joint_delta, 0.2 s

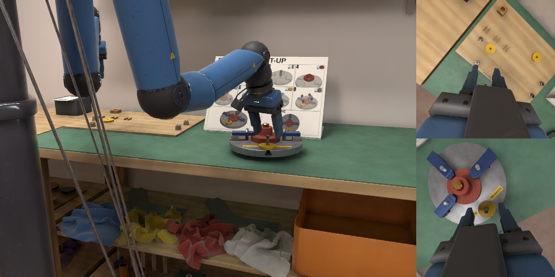R joints -22 6 100 0 -85 0, 520 -37 83, 34 15 -93, 37 -93 -1, 57. L joints 72 -3 135 0 -105 0, 197 575 211, 14 43 -89, 95 -31 0, 35. Torso joints 788. Base. Camera -117 -852 337, 46 85 -26, 88 -48 -1

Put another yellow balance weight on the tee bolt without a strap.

R500500495500505500500 L498498495499506501500 T515 B500500500
